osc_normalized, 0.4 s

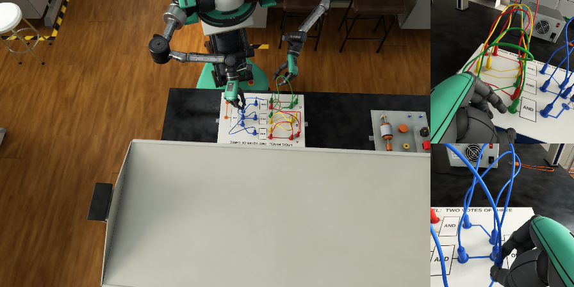R 605 -53 95, 33 38 -86, 77 -64 1, 0, tips 16 36 124, 16 58 125, 7 45 63, -10 43 56, -22 42 51. L 524 138 113, 17 -73 -66, -97 -24 1, 13, tips 15 -27 124, 15 -66 126, 7 -44 74, -10 -40 66, -22 -39 59. Base. Camera 1330 -231 1396, -40 1 -92, 21 98 -8

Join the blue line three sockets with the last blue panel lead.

[0.003, 0.006, -0.044, -0.020, -0.024, 0.001, 1.00, -0.007, 0.004, 0.000, 0.000, 0.000, 0.000, 0.000, 0.000, 0.000, 0.000, 0.000, 0.000, 0.000, 0.000, 0.000, 0.000, 0.000, 0.000, 0.000, 0.000, 0.000, 0.75, 0.000, 0.000, 0.000, 0.000, 0.000, 0.000, 0.000, 0.000, 0.000, 0.000, 0.000, 0.000, 0.000, 0.000, 0.000, 0.000, 0.000, 0.000]
